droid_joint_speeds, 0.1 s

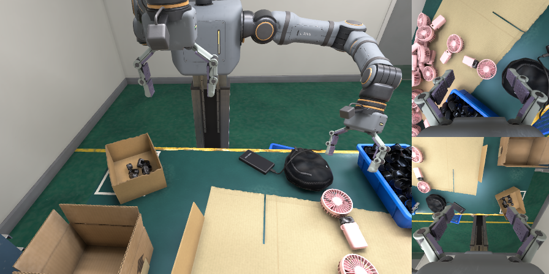R joints 110 -20 6 8 -115 23, 607 4 455, 0 0 -100, 0 -100 0, 106. L joints -3 84 102 92 -58 129, 526 423 200, 45 -23 -86, -80 -53 -27, 106. Torso joints 725. Camera 992 96 660, -78 -10 -62, -8 100 -5

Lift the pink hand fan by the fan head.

[0.00, 0.00, 0.00, 0.00, 0.00, 0.00, 0.00, -0.12, -0.43, -0.16, -0.40, 0.21, 1.05, 0.00, 0.001]
